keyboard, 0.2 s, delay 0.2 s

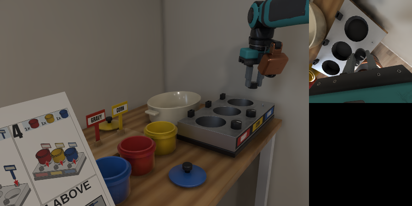R 338 215 829, -3 99 11, 99 1 16, 31. Camera 380, -1 31 95, 100 4 0

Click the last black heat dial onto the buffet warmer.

> d4 f18 w2 x13
